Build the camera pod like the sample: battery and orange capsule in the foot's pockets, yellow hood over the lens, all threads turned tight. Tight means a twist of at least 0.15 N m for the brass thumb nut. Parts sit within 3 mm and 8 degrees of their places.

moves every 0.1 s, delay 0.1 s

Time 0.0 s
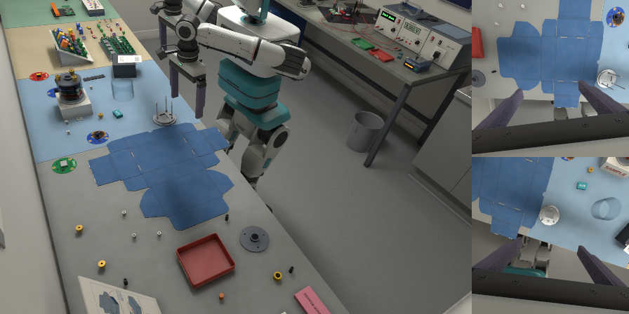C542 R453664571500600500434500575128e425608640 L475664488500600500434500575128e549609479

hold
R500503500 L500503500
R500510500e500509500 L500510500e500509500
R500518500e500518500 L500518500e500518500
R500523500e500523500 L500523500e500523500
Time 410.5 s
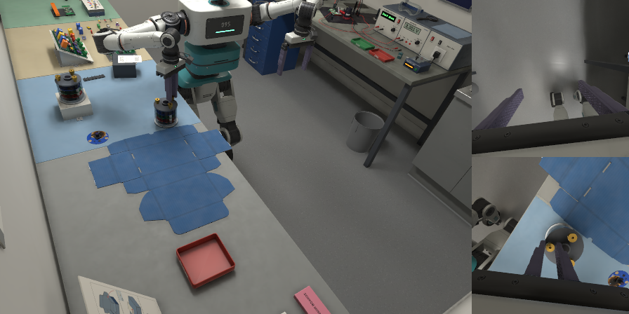C542 R453707562500600500450501414018e384662584 L581678594500600500414500449128e603622665

R500500500500499500492
R500500500500500500500
R500500500500501500492
hold
R500500500500500500500
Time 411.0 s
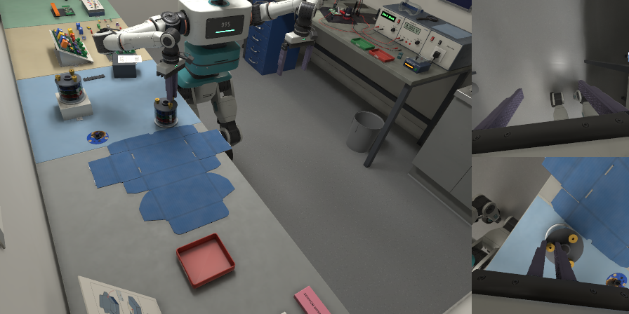C542 R453707562500600500450501413018e384662584 L581678594500600500414500449128e603622665

hold
hold
R500500500500522500500
R500500500500545500500
R500500500500552500500
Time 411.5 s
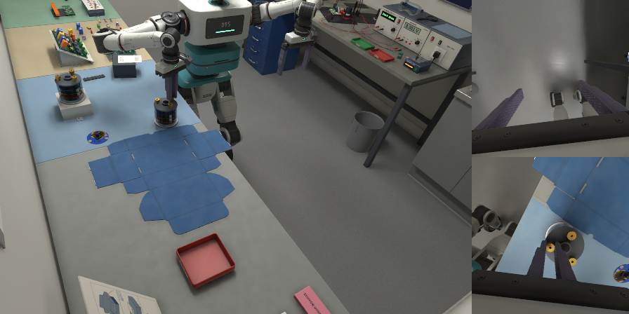C542 R453707562500600500424500434018e384662584 L581678594500600500414500449128e603622665

R500500500500552500500
R500500500500553500500
R500500500500553500500
R500500500500553500500
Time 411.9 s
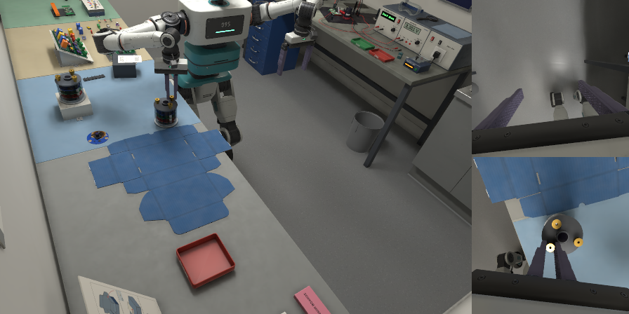C542 R453707562500600500400500509018e384662584 L581678594500600500414500449128e603622665

R500500500500553500500
R500500500500553500500e499496500 Le499500500
R500500500500553500500
R500500500500552500500
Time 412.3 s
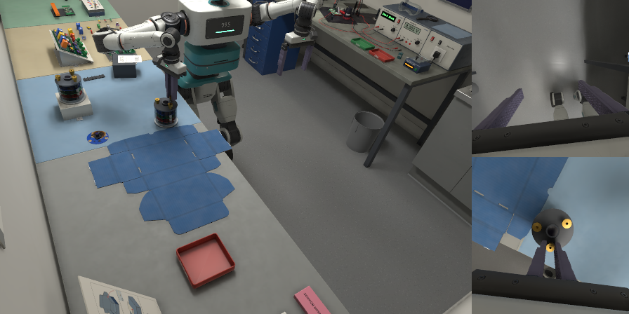C542 R452707562500600500437500578018e384661584 L581678594500600500414500449128e602622665

R500500500500552500500
R500500500500553500500
R500500499500553500500
R500500499500553500500
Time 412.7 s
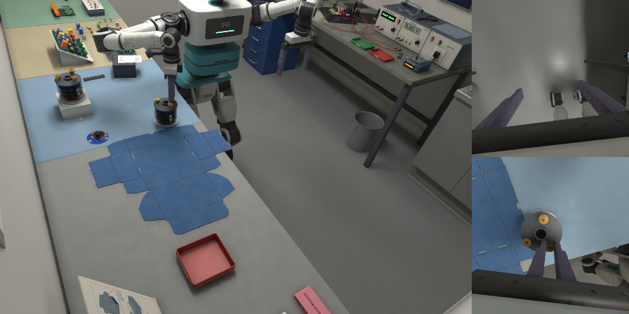C542 R452707562500600500512500599018e384661584 L581678594500600500414500449128e602622665

R500500500500553500500
R500500500500553500500
R500500500500553500500
R500500500500553500500
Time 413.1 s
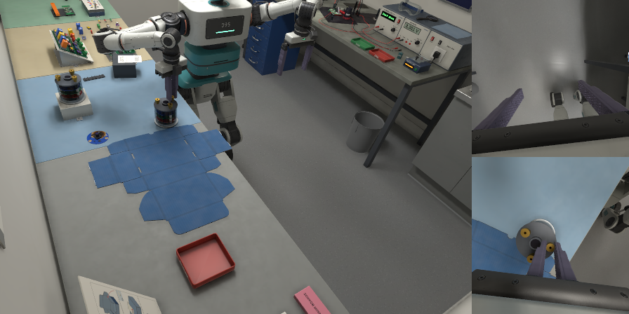C542 R453707562500600500580500560018e384661584 L581678594500600500414500449128e602622665

R499500500500553500500
R499500500500552500500
R499500500500553500500e499497500
R500500499500553500500
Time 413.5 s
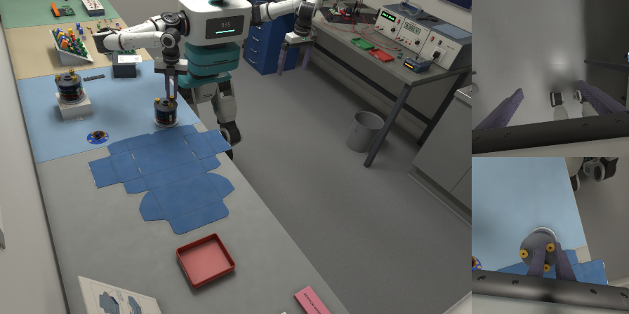C542 R453707562500600500599500484018e384661584 L581678594500600500414500449128e602622665

R499499499500553500500
R499500500500553501500
R500500500500553501500
R500499500500552500500
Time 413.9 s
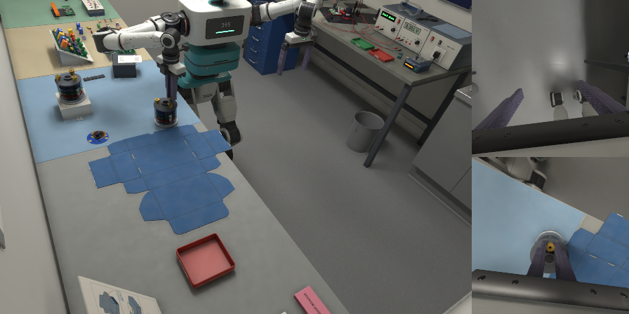C542 R452707562500600500557500418018e384661584 L581678594500600500414500449128e602622665

R500499500500549500510
R500499500500532500509
R500499500500514500500
hold
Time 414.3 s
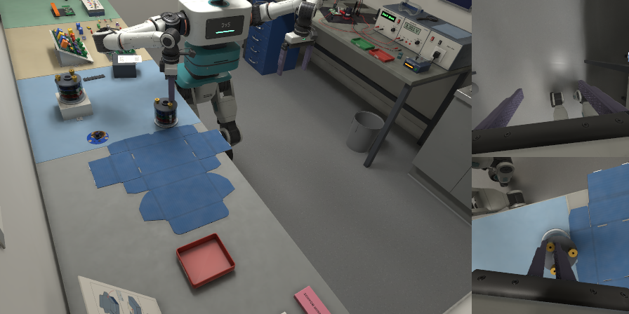C542 R452707562500600500510500401024e384661584 L581678594500600500414500449128e602622665

hold
hold
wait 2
R500500500500478500500
R500500500500455500500
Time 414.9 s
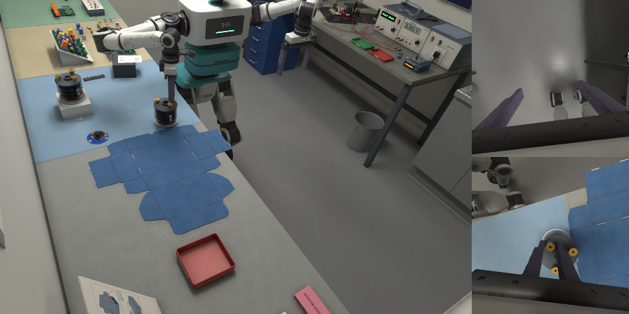C542 R452707562500600500515500401027e384661584 L581678594500600500414500449128e602622665

R500501500500448500500e499498500
R500501500500447500500
R500500500500447500500
R500500500500447500500
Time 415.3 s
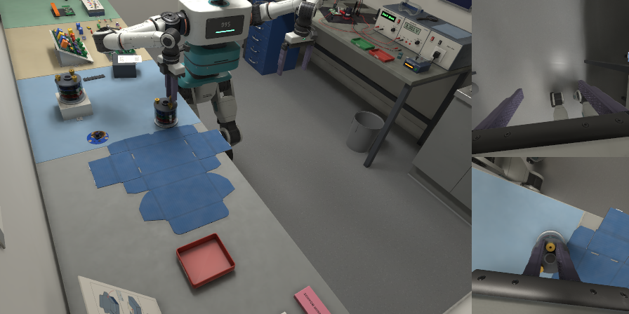C542 R452707562500600501581501441027e384661584 L581678594500600500414500449128e602622665

R500500500500447500500
R500500500500447500500
R500500500500448500500
R500500500500448499500
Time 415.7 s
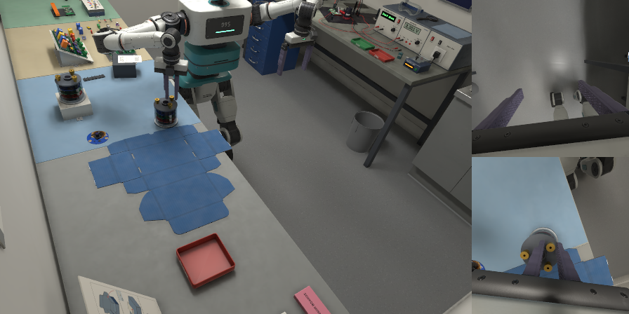C542 R452707562499600500599501517027e384661584 L581678594500600500414500449128e602622665

R500500500500447499500
R500500500500447500500
R500500499500447500500
R500500500500447500500e498497500
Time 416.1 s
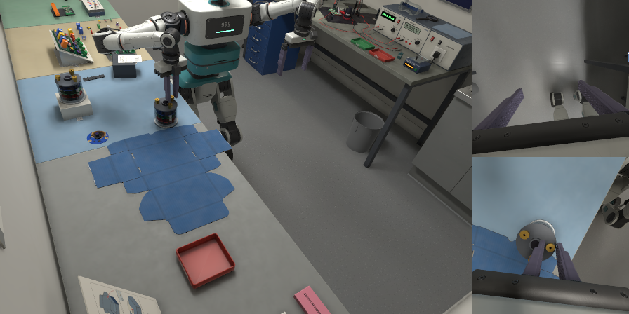C542 R452707562500600500556500583027e384662584 L581678594500600500414500449128e602622665

R500500500500448500500
R500499500500448500500
R500500500500447500500
R500500500500447500500
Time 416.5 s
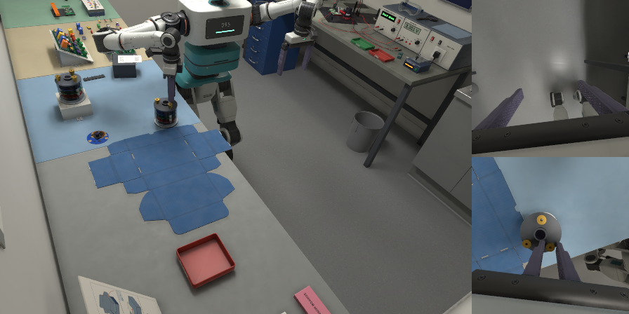C542 R452707562500600500480500598027e384661584 L581678594500600500414500449128e602622665

R500500500500447500500
R500500500500447500500
R500500500500447500500
R500500500500448500500
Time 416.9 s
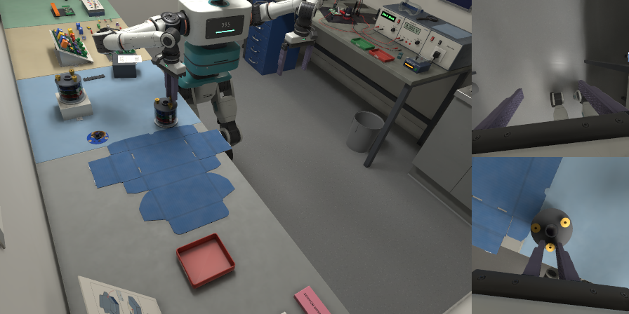C542 R452707562500600500415500553027e384662584 L581678594500600500414500449128e602622665

R500500500500448500500
R500500500500447500500
R500500500500447500500
R500500500500447500500e500498499
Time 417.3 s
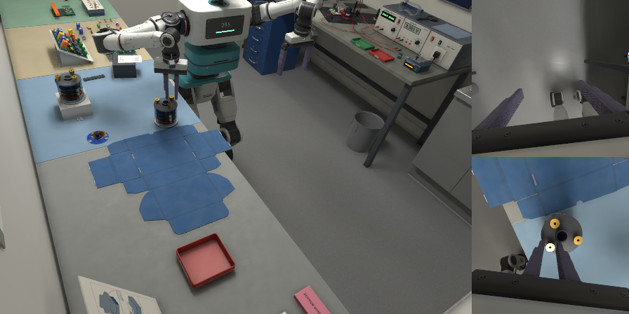C542 R452707562501600500403501476027e384662584 L581678594500600500414500449128e602622665

R500500500500447500500
R500500500500451500486
R500500500500468500500
R500500500500486500500
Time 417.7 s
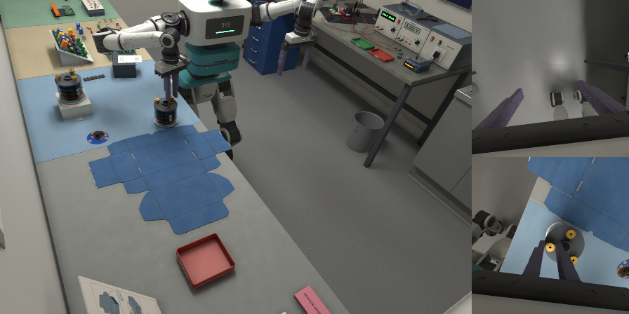C542 R452707562501600501445501417027e384662584 L581678594500600500414500449128e602622665

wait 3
R500500500500500500492
hold
hold
R500500500500523500500
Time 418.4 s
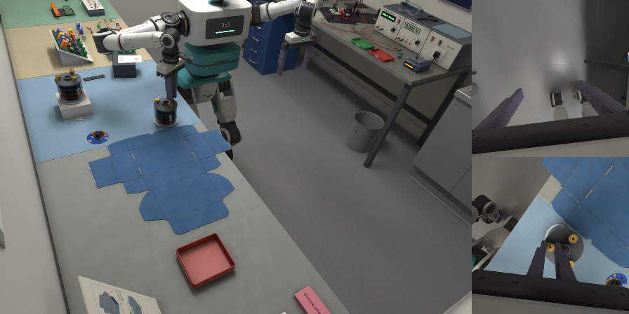C542 R452707562501600501451501413018e384662584 L581678594500600500414500449128e602622665

R500500500500545500500
R500500500500552500500
R500500500500552500500
R500500500500553500500
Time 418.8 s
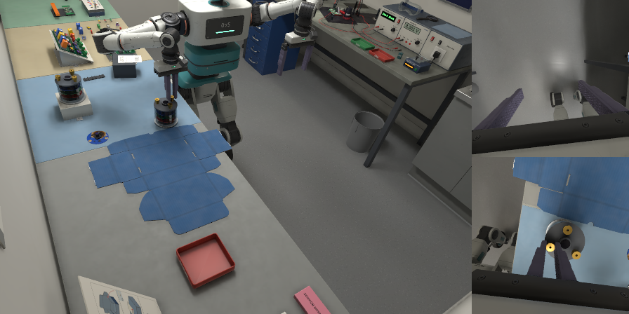C542 R452707562501600500409501459018e384662584 L581678594500600500414500449128e602622665

R500500500500553500500
R500500500500553500500e500497499
R500500500500553500500
R500500500500553500500
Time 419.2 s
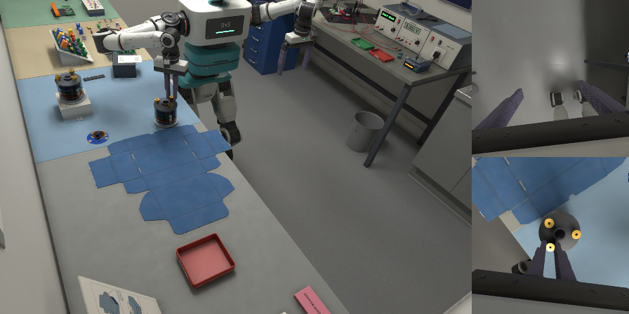C542 R452707562500600499407501538018e383661584 L581678594500600500414500449128e602623665

R500500500500553500500
R500500500500552500500
R500500500500552500500
R500500500500553500500
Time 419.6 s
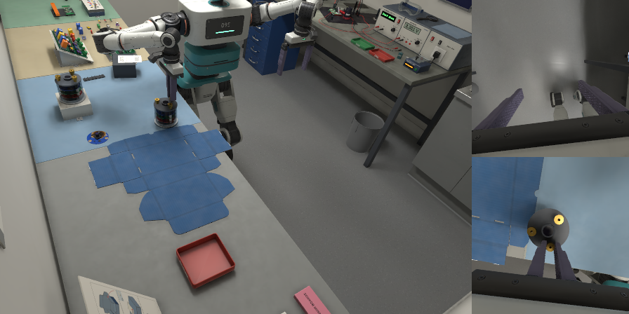C542 R452707562500600499462501593018e384661584 L581678594500600500414500449128e602622665

R500500500500553500500
R500500500500553500500
R500500500500553500500
R500500500500553500500e499496501 Le500500501
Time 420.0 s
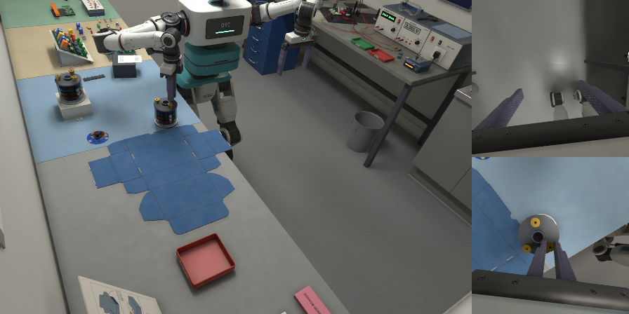C542 R452707562499600500541501591018e384662584 L581678594500600500414500449128e602622665

R500500500500553500500
R500500500500553499500
R500500500500553500500
R500500500500553500500
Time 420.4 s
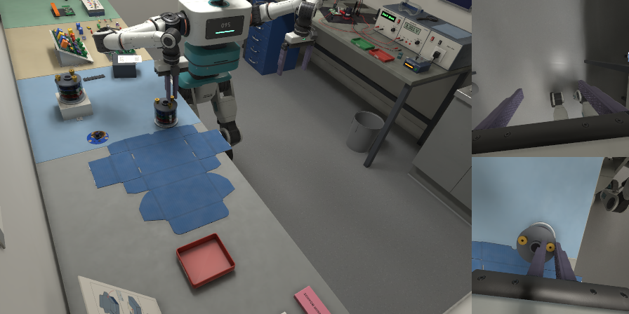C542 R452707562500600500594500533018e384661584 L581678594500600500414500449128e602622665

R500500500500552500500
R500500500500552500500
R500500500500553500500
R500499500500553500500
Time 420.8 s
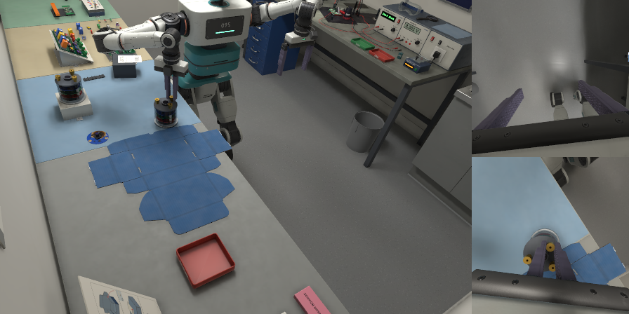C542 R452707562500600500590500456018e384661584 L581678594500600500414500449128e602622665

R500499500500553500500
R500499500500553500500
R500499500500549500510
R500499500500532500509
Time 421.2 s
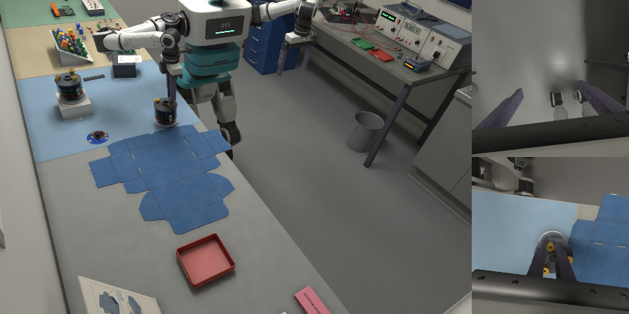C542 R452707562500600500531500405018e384661584 L581678594500600500414500449128e602622665

R500499500500514500500
hold
hold
hold
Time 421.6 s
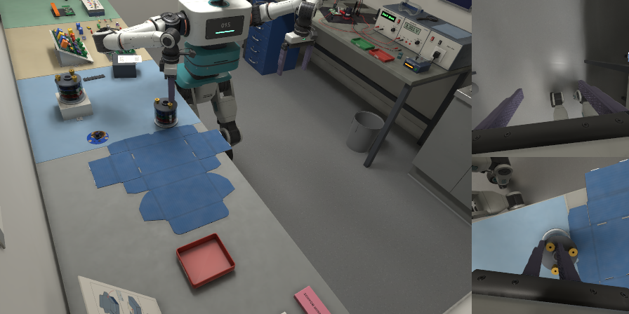C542 R452707562500600500510500401027e384661584 L581678594500600500414500449128e602622665

hold
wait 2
R500500500500478500500
R500500500500455500500
R500500500500448500500e500498499
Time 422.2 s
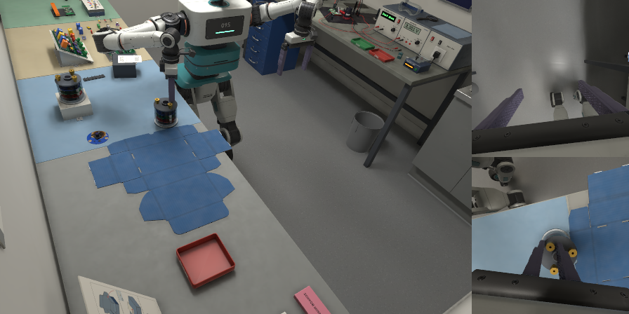C542 R452707562500600500533500406027e384661584 L581678594500600500414500449128e602622665

R500501500500448500500
R500500500500447500500
R500500500500447500500
R500500500500447500500
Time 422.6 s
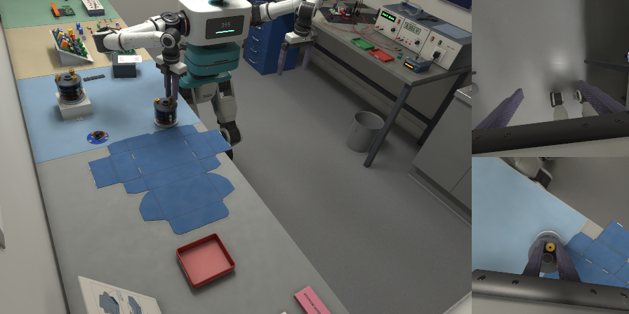C542 R453707562500600501591501458027e384661584 L581678594500600500414500449128e602622665

R500500500500447500500
R500500500500447500500
R500500500500448500500
R500500500500448499500
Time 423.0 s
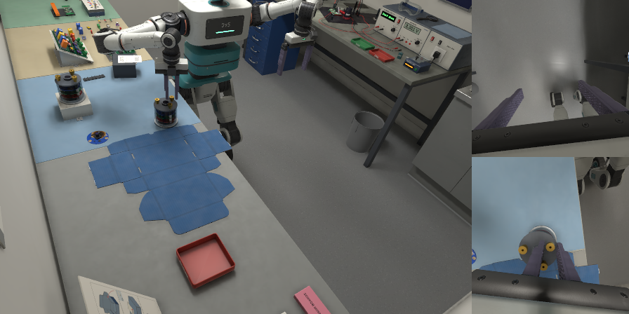C542 R452707562499600500593501537027e384662583 L581678594500600500414500449128e602622665

R500500500500447499500e497497502
R500500500500447500500
R500500500499447500500
R500501500500447500500
